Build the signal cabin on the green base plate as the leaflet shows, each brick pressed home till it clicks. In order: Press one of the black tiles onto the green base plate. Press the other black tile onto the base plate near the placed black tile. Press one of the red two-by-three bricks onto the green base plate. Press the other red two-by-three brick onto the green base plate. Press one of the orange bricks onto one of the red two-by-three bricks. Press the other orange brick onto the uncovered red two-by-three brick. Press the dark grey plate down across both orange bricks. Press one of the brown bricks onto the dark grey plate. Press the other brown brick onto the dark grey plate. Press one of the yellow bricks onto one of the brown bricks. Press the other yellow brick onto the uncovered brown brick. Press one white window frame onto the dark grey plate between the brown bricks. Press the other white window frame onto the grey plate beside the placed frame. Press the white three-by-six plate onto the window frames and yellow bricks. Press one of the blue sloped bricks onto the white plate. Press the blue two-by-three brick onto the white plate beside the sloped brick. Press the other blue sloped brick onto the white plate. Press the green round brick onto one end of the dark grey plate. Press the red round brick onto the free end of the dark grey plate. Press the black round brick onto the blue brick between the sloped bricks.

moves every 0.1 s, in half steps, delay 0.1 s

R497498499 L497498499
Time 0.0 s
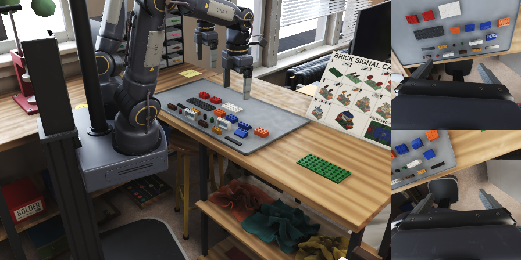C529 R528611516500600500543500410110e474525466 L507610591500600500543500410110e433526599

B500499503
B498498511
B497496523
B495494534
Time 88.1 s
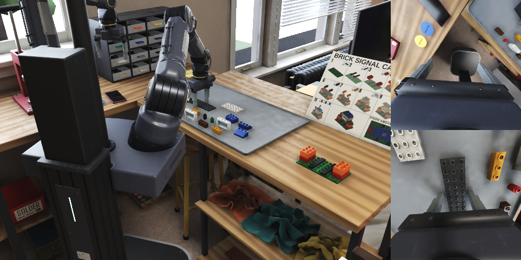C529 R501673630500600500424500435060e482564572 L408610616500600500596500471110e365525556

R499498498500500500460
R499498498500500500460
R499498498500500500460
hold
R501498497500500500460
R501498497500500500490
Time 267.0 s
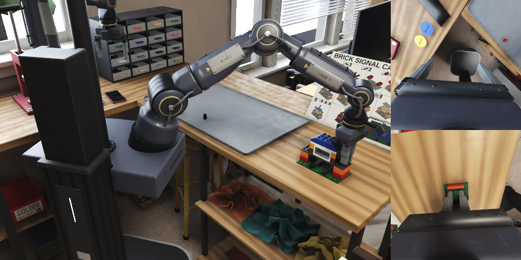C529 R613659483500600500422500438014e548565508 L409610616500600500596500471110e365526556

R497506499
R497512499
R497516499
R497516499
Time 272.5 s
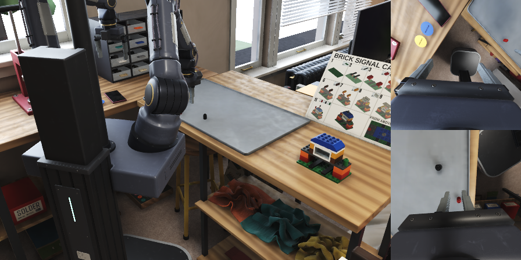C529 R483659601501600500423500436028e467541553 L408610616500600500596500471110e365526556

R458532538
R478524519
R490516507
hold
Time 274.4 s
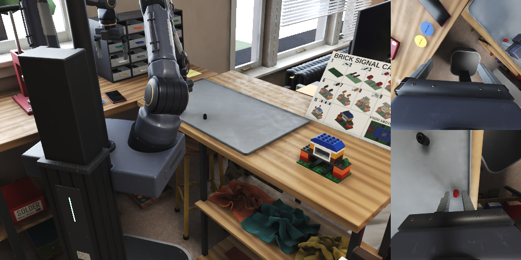C529 R477670607500600500423500436028e463549561 L408610616500600500596500471110e365526556

R501504497
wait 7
R499500498500500500472
hold
hold
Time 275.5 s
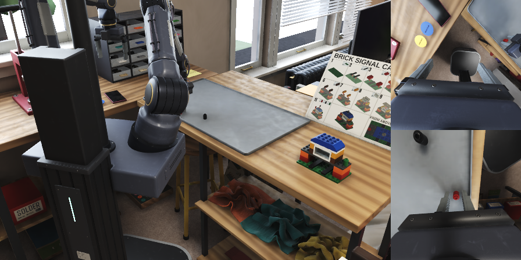C529 R477672607500600500423500436028e463550562 L408610616500600500596500471110e365526556

hold
R502498499
hold
R501492497
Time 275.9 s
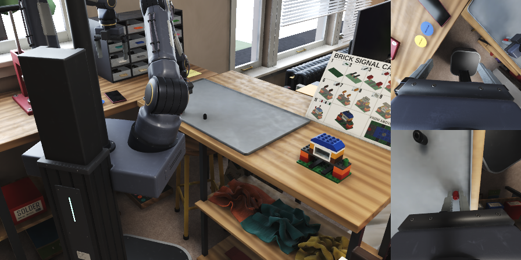C529 R477672607500600500423500436014e463550562 L408610616500600500596500471110e365526556

R505482496
R515466486
R534452470
R554448452
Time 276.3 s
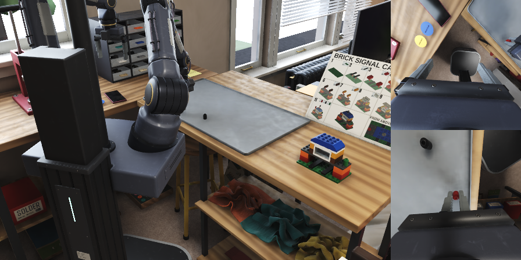C529 R481666604500600500423500436014e465545558 L408610616500600500596500471110e365526556

R572454437
R581462428
R584470426
R585476428
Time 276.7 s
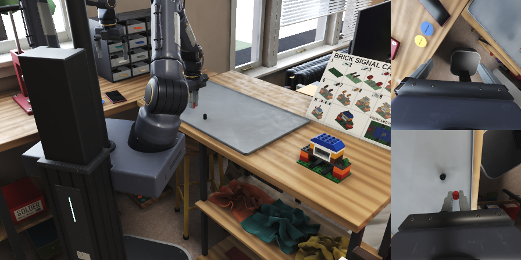C529 R497657591500600500423500436014e476536548 L408610616500600500596500471110e365526556

R587480427500502500500
R586484425
R586486425
R584488426e557488457
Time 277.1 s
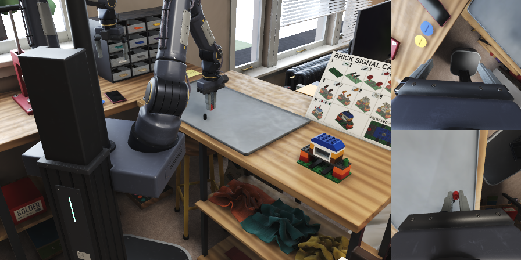C529 R515654576500600501423500437014e488531538 L408610616500600500596500471110e365526556

R588490425e557490457
R586492425e550496461
R586494425499502498500e547500464
R586494425
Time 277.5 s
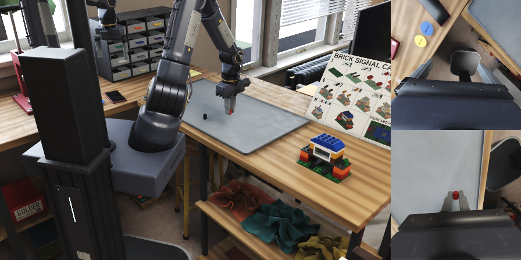C529 R533652560500600501422500437014e499530529 L408610616500600500596500471110e365526556

R585494428
R586496425
R588498425
R588500425500502500500
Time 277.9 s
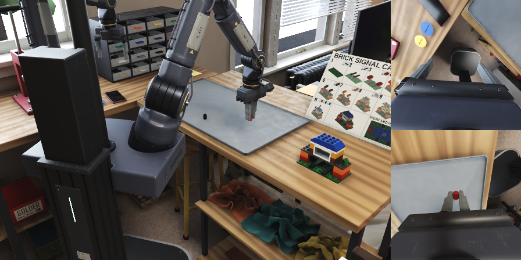C529 R549652547500600500422500437014e506530524 L409610616500600500596500471110e365526556

R584500426
R586502425
R584504426
R588506425
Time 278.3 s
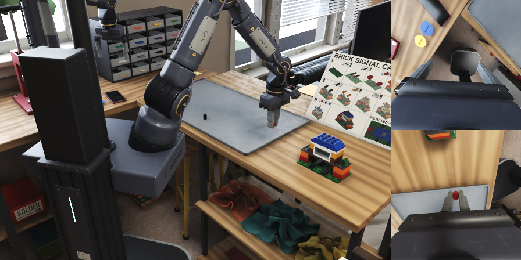C529 R567652531500600500422500438014e515534520 L409610616500600500596500471110e365526556

R584508426
R580510431
R568512439
R554512452
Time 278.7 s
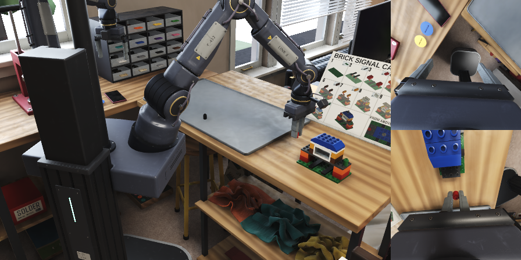C529 R584654516500600500422500438014e526541518 L409610616500600500596500471110e365526556

R535512467
R517510485
hold
R499500498
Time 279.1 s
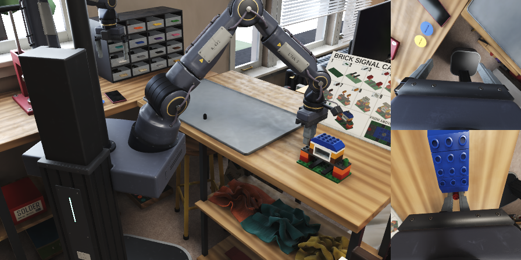C529 R591657511500600500422500438014e533547517 L409610616500600500596500471110e365526556

hold
R497498499500502500500
hold
hold
